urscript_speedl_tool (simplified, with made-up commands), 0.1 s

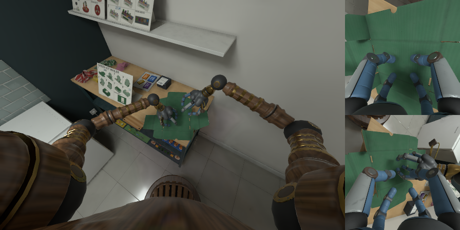R 101 650 509, -53 85 3, -56 -38 73, 60, tips 0 -40 179, 40 0 179, 0 40 179, -39 0 179. L -2 821 510, 45 89 -4, -68 31 -66, 63, tips 0 43 180, 39 0 179, 0 -40 179, -43 3 180. Base. Head 5 55. Camera 858, 0 82 57, 100 0 0

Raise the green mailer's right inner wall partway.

right: speedl(in_tool([0.000, 0.000, 0.000, 0.00, 0.00, 0.00]), a=5)
right: rq_move(177)
right: set_thumb([0.000, 0.000, 0.000])
right: set_index([0.000, 0.000, 0.000])
right: set_middle([0.000, 0.000, 0.000])
right: set_ring([0.000, 0.000, 0.000])
left: speedl(in_tool([-0.039, -0.030, -0.118, -0.03, -0.09, -0.34]), a=5)
left: rq_move(165)
left: set_thumb([0.000, 0.000, 0.000])
left: set_index([0.000, 0.000, 0.000])
left: set_middle([0.000, 0.000, 0.000])
left: set_ring([0.000, 0.000, 0.000])
set_base([0.000, 0.000, 0.00])
set_head([0.00, 0.00])
